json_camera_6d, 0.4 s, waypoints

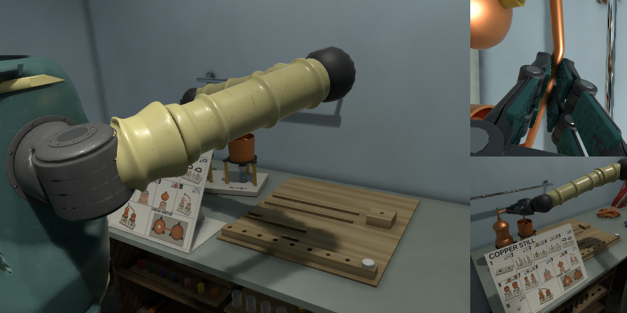R -74 -172 1468, 19 -4 98, 40 -91 -11, 9. Camera 1397, -6 -94 -34
{"arm": {"position": [-0.074, -0.172, 1.468], "rotation": [-0.898, -0.412, 0.154, 0.398, -0.910, -0.114], "gripper": 0.009}}

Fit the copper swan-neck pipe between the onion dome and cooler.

{"arm": {"position": [-0.074, -0.164, 1.470], "rotation": [-0.897, -0.414, 0.154, 0.400, -0.909, -0.113], "gripper": 0.000}}
